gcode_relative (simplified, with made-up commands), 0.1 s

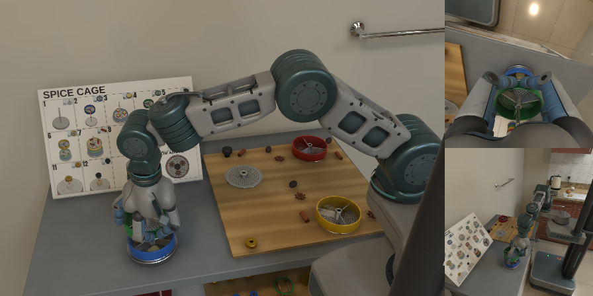R 327 478 107, 10 2 -99, 52 85 7, 81, tips 0 -16 156, 16 0 156, 0 84 158, -87 0 158. Base. Camera -318 449 744, 81 -16 -56, -20 -98 -1

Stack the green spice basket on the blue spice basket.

G91 G1 X0.4 Y0.0 Z-9.6 A0.0 B0.0 C0.0 S66.3
M100 (thumb) 0.0 -0.9 0.1
